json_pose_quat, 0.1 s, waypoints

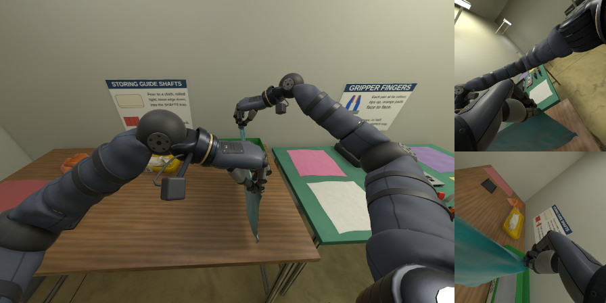R 636 -297 1129, 35 7 -93, 51 82 26, 0, tips 14 41 125, 21 49 125, 4 50 126, -12 47 122, -28 49 109. L 325 -183 1130, -3 -38 -92, 27 89 -38, 0, tips 16 -39 126, 21 -52 126, 4 -51 127, -13 -48 122, -28 -49 110. Base. Head -22 34. Camera 132 -34 1383, 77 -31 -56, -37 -93 0
{"right": {"position": [0.636, -0.297, 1.129], "rotation": [0.161, 0.287, 0.940, 0.089], "gripper": 0.000, "thumb": [0.014, 0.041, 0.125], "index": [0.021, 0.049, 0.125], "middle": [0.004, 0.050, 0.126], "ring": [-0.012, 0.047, 0.122], "little": [-0.028, 0.049, 0.109]}, "left": {"position": [0.325, -0.183, 1.130], "rotation": [0.013, 0.135, 0.971, -0.195], "gripper": 0.000, "thumb": [0.016, -0.039, 0.126], "index": [0.021, -0.052, 0.126], "middle": [0.004, -0.051, 0.127], "ring": [-0.013, -0.048, 0.122], "little": [-0.028, -0.049, 0.110]}, "base": [0.000, 0.000, 0.000], "head": [-0.384, 0.594]}

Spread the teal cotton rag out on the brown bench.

{"right": {"position": [0.638, -0.291, 1.113], "rotation": [0.164, 0.294, 0.937, 0.089], "thumb": [0.017, 0.059, 0.119], "index": [0.020, 0.040, 0.122], "middle": [0.005, 0.044, 0.123]}, "left": {"position": [0.327, -0.176, 1.113], "gripper": 0.001, "thumb": [0.017, -0.059, 0.119], "index": [0.021, -0.041, 0.122], "middle": [0.004, -0.046, 0.124], "ring": [-0.012, -0.048, 0.122], "little": [-0.028, -0.050, 0.110]}, "base": [0.000, 0.000, 0.001], "head": [-0.375, 0.593]}
